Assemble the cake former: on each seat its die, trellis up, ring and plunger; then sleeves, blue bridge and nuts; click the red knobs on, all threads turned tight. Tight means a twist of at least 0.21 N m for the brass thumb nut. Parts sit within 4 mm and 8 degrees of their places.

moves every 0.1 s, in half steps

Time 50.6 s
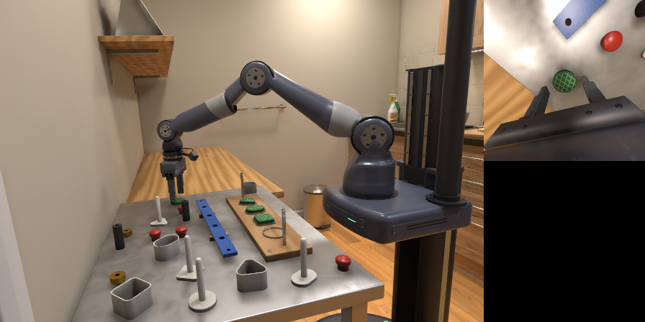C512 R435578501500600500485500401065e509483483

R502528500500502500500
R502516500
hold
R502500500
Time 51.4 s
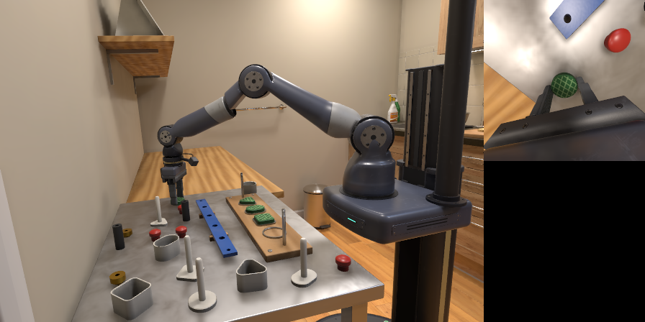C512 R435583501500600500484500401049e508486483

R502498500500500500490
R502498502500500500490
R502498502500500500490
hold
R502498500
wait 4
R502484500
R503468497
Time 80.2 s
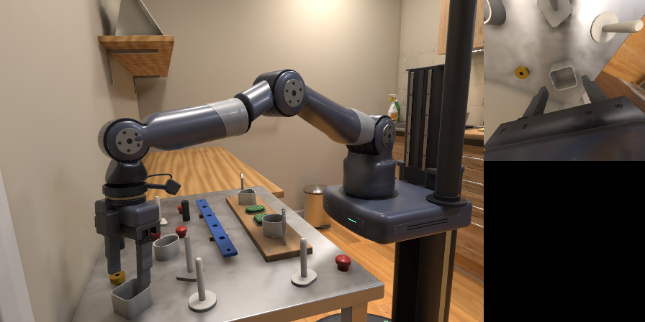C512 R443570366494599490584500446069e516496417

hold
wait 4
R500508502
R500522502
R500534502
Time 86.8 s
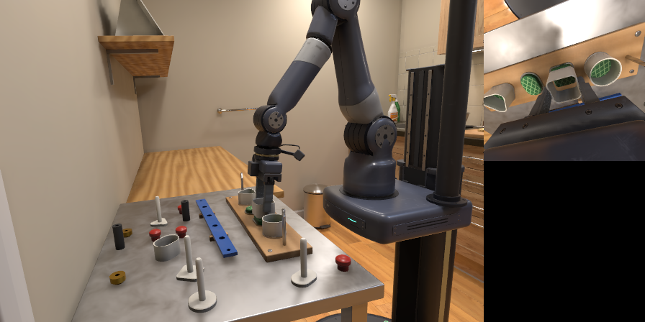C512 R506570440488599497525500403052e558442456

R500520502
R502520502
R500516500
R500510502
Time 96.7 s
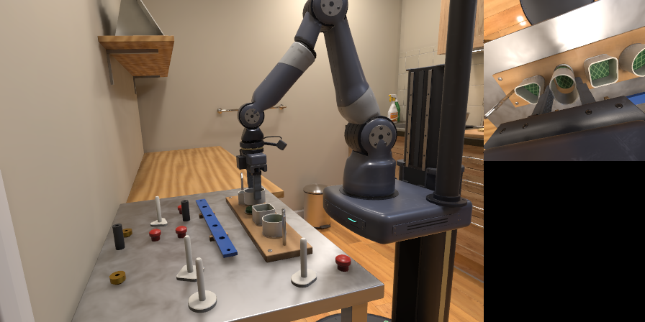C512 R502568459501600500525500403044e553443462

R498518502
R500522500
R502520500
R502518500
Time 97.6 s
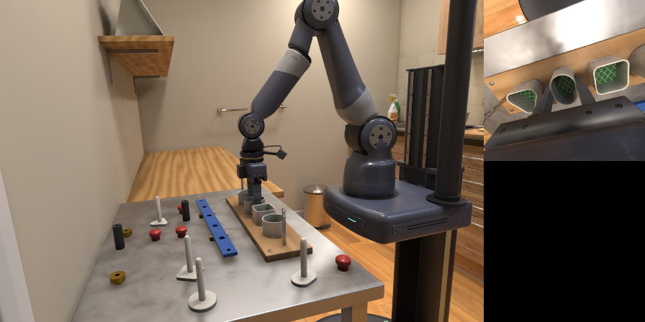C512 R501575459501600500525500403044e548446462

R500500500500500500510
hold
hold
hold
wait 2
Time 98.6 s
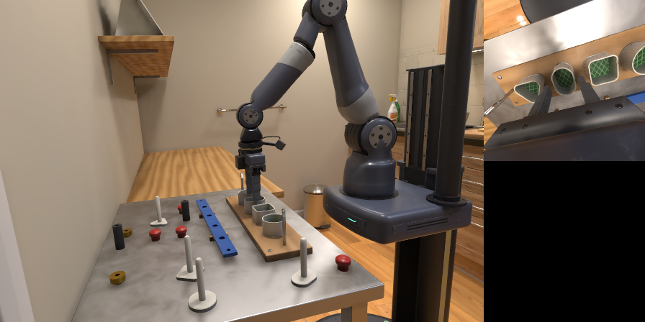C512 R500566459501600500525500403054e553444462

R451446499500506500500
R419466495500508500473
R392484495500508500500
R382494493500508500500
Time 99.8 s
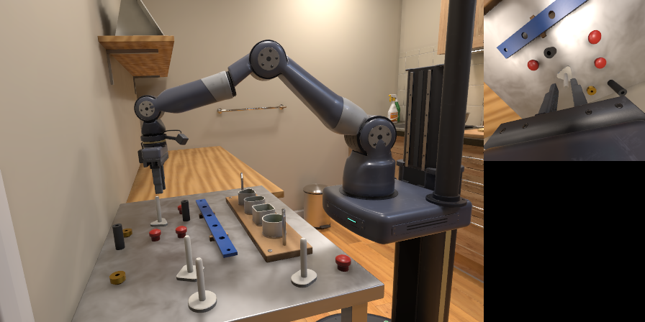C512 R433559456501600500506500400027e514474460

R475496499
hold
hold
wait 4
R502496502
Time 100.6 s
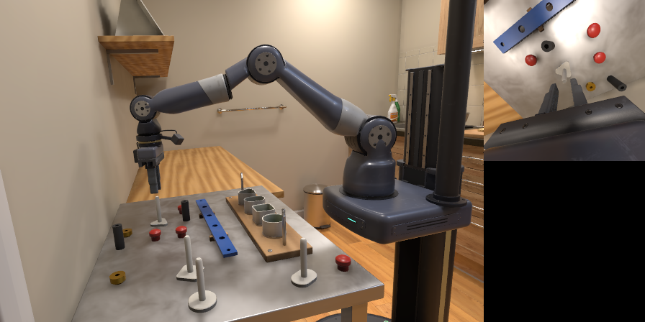C512 R431559456500600500506500400027e512477460

hold
hold
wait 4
R502512500
R502526500
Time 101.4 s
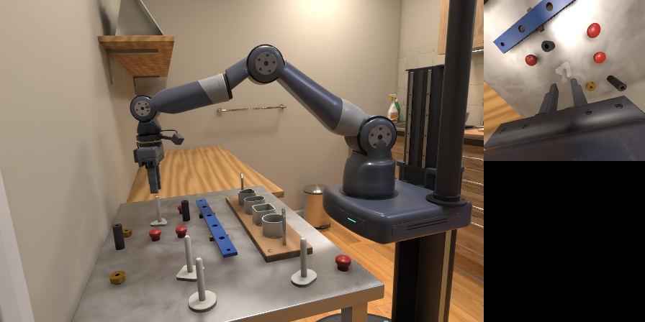C512 R431560456500600500506500400027e512477460

R502538502
R502540502
R502532502
R502520500
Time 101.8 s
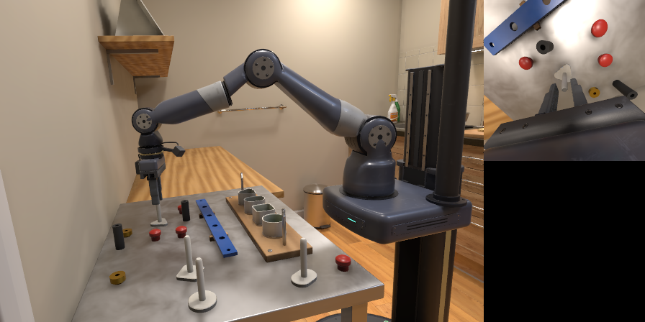C512 R431567456501600500506500400027e510479460

R502508502
hold
R502498502
R502498500500500500473
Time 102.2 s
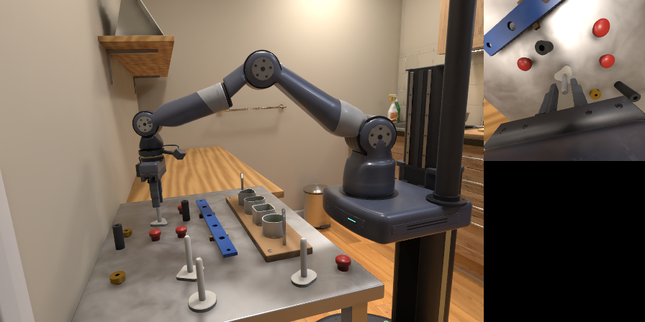C512 R431569456500600500506500400027e510480460

hold
hold
hold
hold
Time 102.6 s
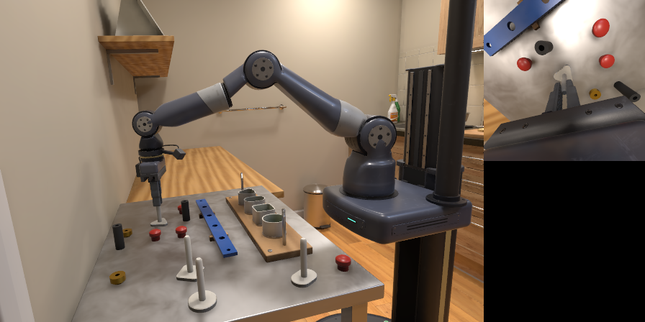C512 R431569456501600500506500400011e510480460

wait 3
R502486502
R502470502
R500444502
R504428501
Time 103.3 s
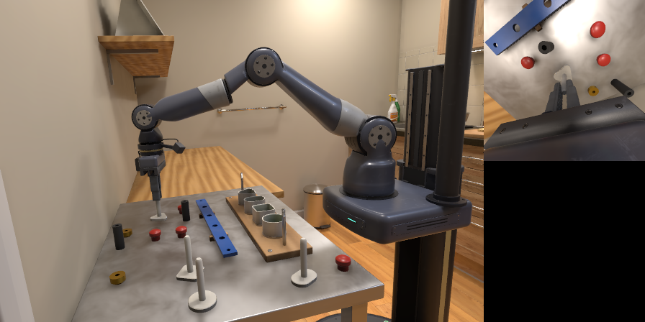C512 R431563456501600500506500400010e511478460

R518424506500502500500
R538440514500504500500
R565460525500506500500
R589480532500508500500
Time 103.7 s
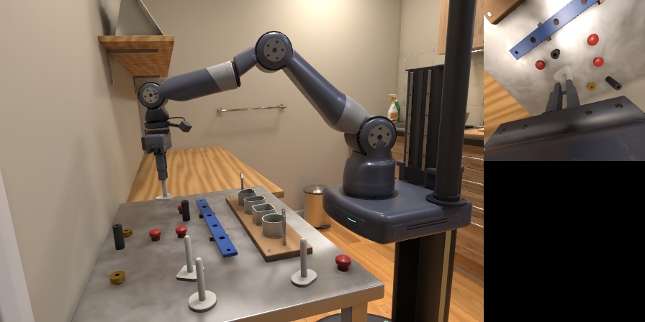C512 R439550459500600500503500400010e520466461

R604494534500510500500
R609498537500510500500
R609500539500510498500
R611500539500510498500
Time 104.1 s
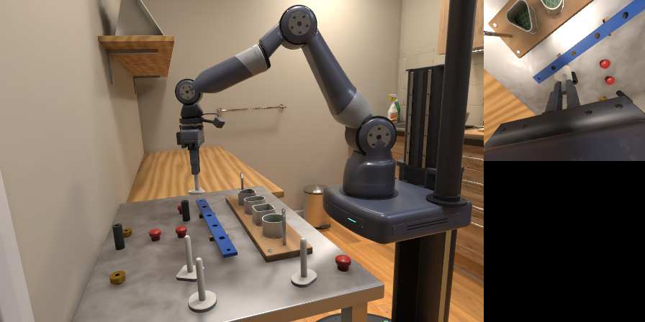C512 R459550465499600500497500400010e537452465

R611500539500510498500
R611500539500510498500
R604500536502510500500
R593502533502510500500
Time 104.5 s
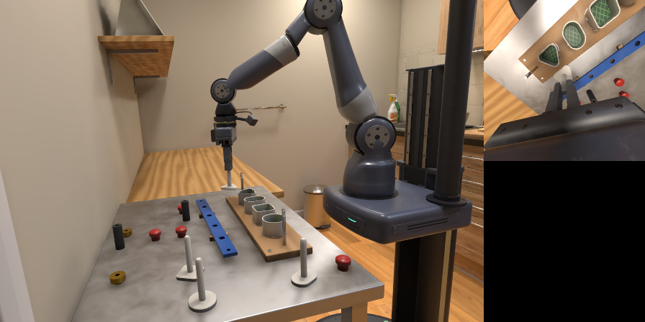C512 R483550473500600500489500401010e555443468

R571500523
R542500515500504498500
R520500508
hold
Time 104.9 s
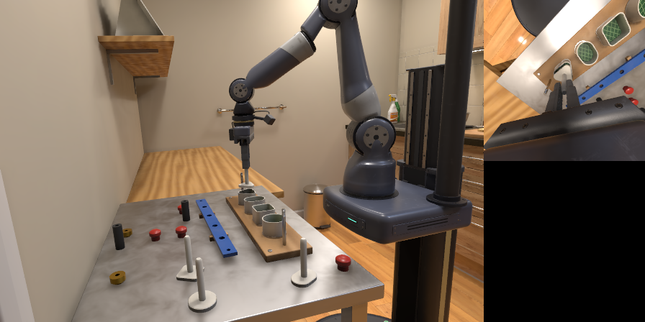C512 R497551478500600500484500401010e563440468

hold
hold
hold
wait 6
R500510502
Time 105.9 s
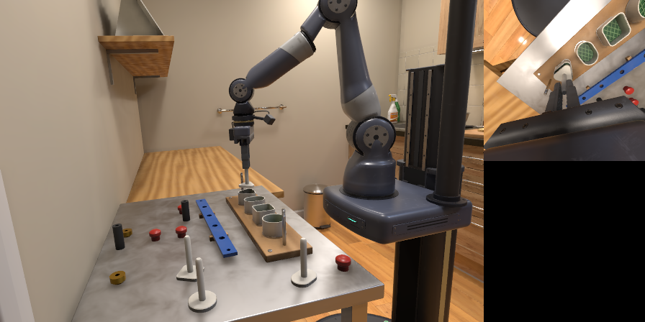C512 R497551478501600500484500401010e562440468

R498518502
R500522500
R500522500
R502526500
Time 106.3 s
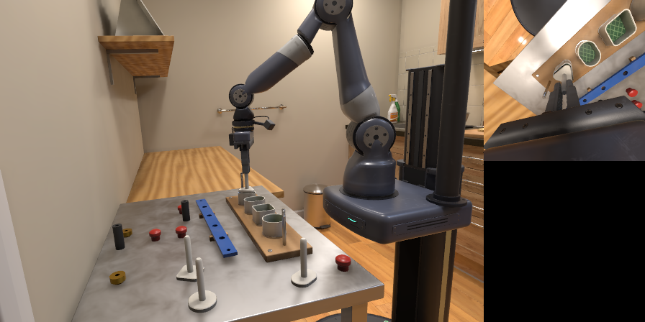C512 R496555478501600500484500401010e559441469

R500528502
R500526500
R500522500
R502512500
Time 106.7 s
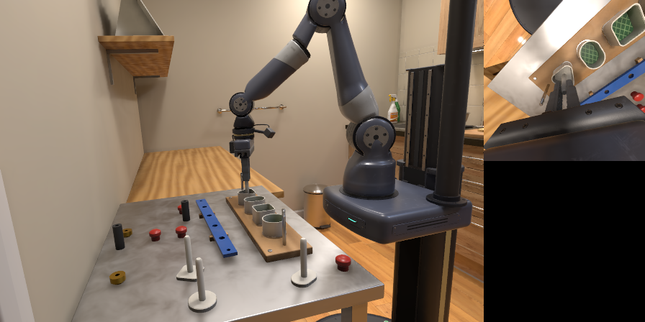C512 R496561478501600500484500401010e555443469

hold
hold
R500500502500498500510
hold
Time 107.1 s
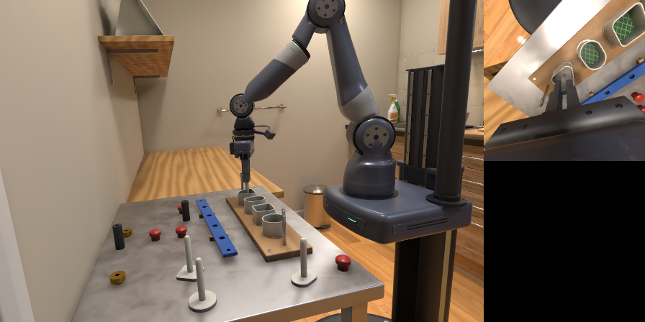C512 R496561478500600500484500401010e555443469

R500500500500500500500
R502500500
hold
hold
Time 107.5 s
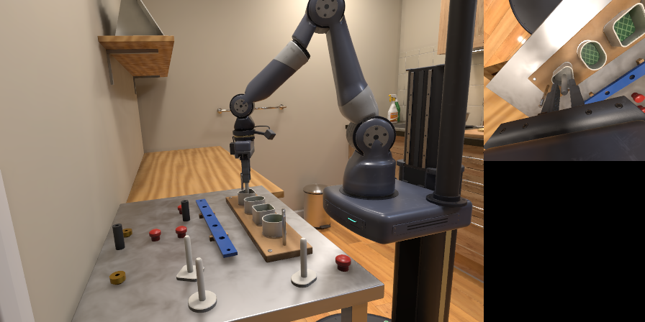C512 R497561478501600500485500401020e555443469

hold
R500484500
R500464500
R499442496
R497430488
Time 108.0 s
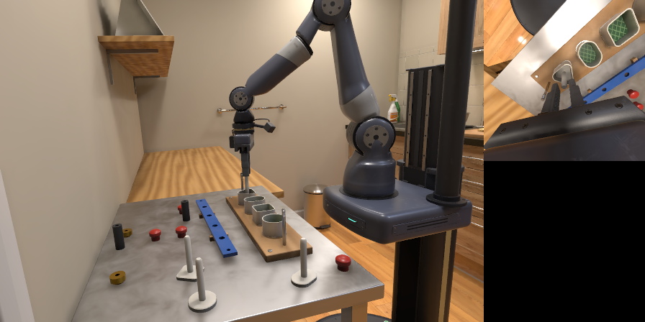C512 R497556477501600500485500401020e560441469

R488442464
R478464435
R468492409
R464512391500500500506
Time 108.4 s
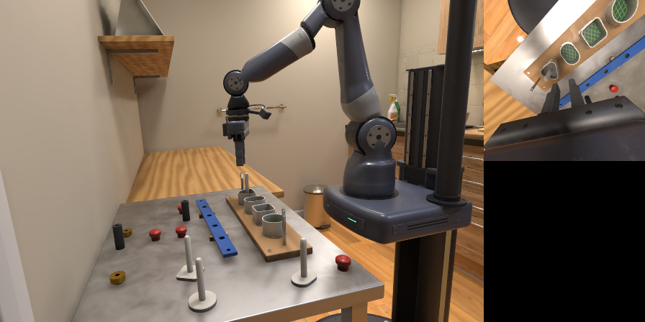C512 R492546464500600500485501401020e561441465

R460520382
R460520384
R460520382
R460522382
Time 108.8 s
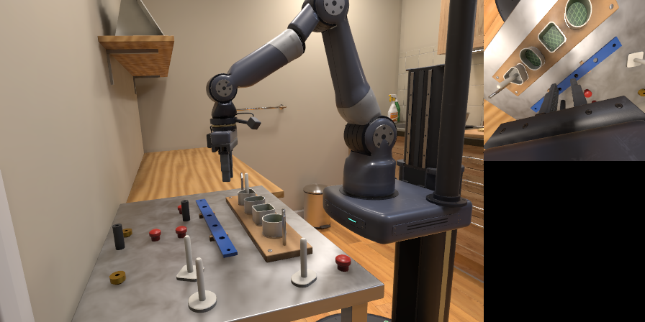C512 R482550439501600501485501401026e550445456

R460522382
R462520383
R460520382
R460520384
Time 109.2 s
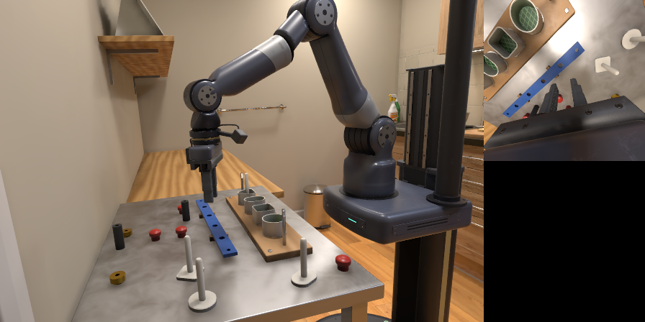C512 R473555413501600501485501401026e539454443

R461520388
R465518395
R474512422
R485508452
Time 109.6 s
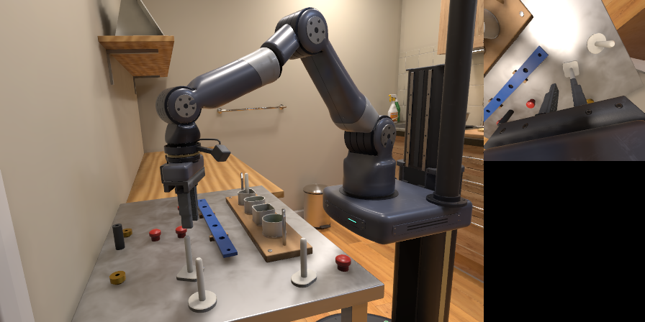C512 R466558393501600501485501401026e531465430

R493502477
hold
hold
hold
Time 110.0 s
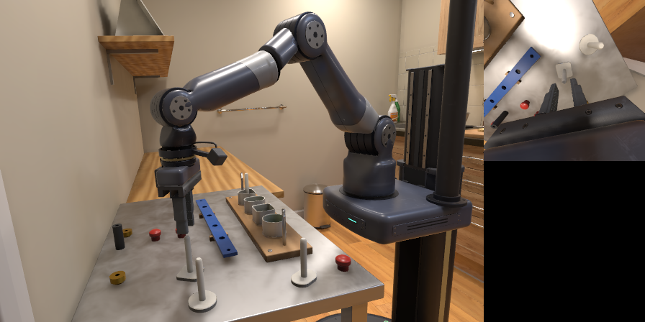C512 R464559388500600501485501401026e530467429

hold
R500498502
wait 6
R503498503
hold
hold
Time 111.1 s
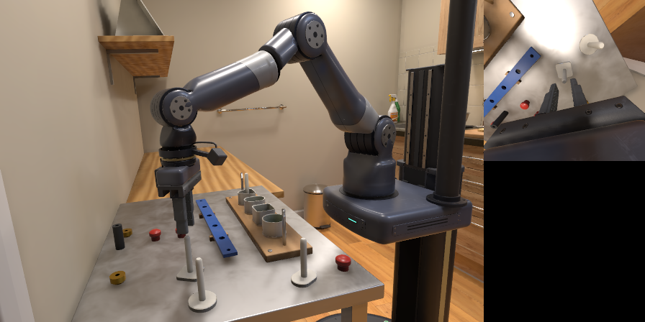C512 R464559388500600501485501401026e530467429

R501498504
hold
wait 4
R502510502
R502524502
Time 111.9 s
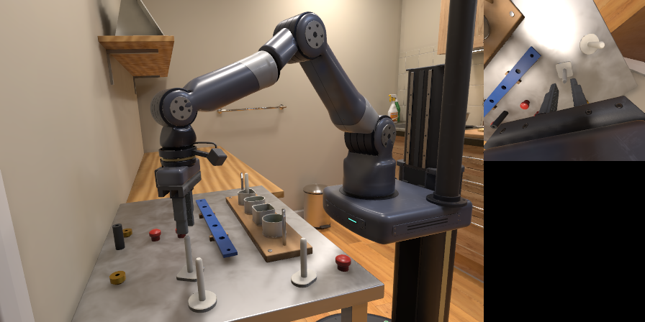C512 R464560389500600501485501401026e530467429

R502536502
R500540502
R500532502
R500518502
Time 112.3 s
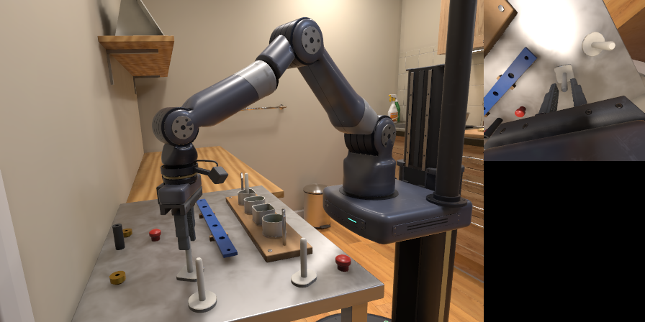C512 R464568389500600501485501401026e528470427

R503508503
hold
hold
R500498502500500500473
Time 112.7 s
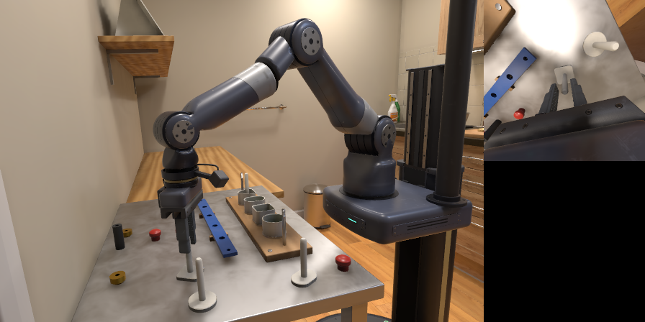C512 R464569389500600501485501401026e528470427

hold
hold
hold
hold
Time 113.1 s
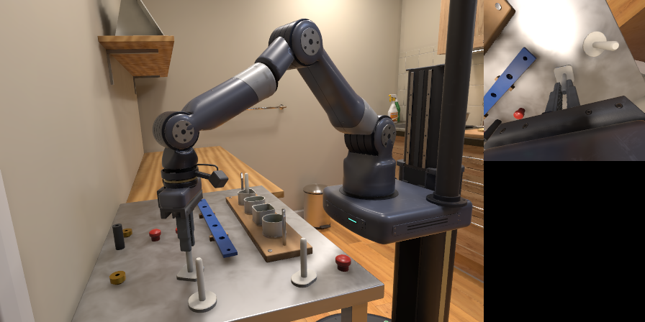C512 R464569389500600501485501401010e527470427

hold
R503486503
R506472507
R517460521498496500500
R531456540500490500500
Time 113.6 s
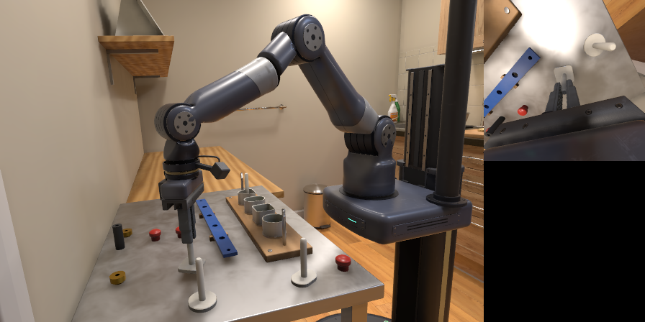C512 R466564390500600500486500401010e530467429

R548458561500484500500
R560466579500478500500
R569472589500476500500
R571476591502476498500
